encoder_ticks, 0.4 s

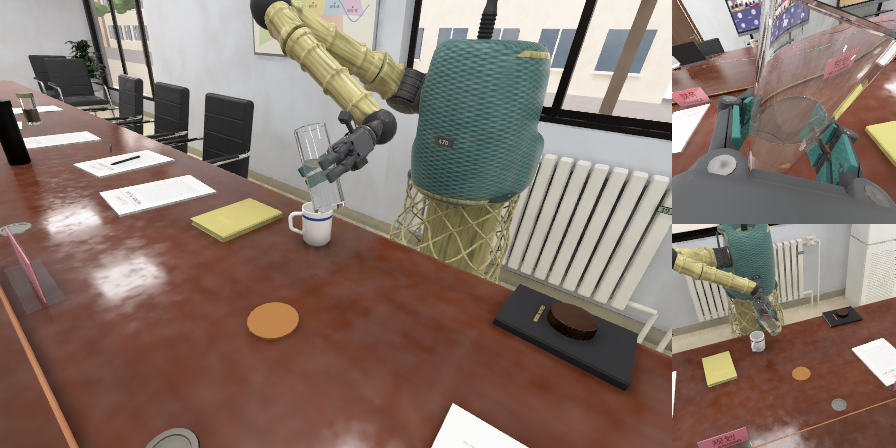R joints 121 31 51 136 22 85 -28, 696 -61 220, 95 -1 -31, -15 -88 -44, 70. Torso joints 562. Camera 1218 418 459, -69 -56 -45, -65 76 5
3423,2395,2625,3600,2302,3013,1727,70,562

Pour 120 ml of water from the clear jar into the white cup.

3291,2331,2666,3596,2222,3161,1927,56,563
